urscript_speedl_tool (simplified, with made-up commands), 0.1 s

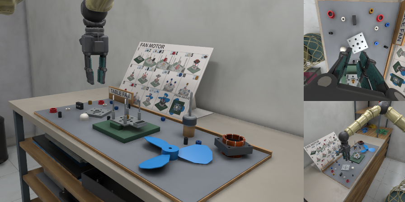R -192 174 953, 0 100 -1, 89 0 47, 25. Camera 326, 1 26 97, 100 -3 0

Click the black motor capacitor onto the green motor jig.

speedl(in_tool([0.195, -0.038, 0.110, 0.01, -0.04, -0.66]), a=5)
rq_move(198)
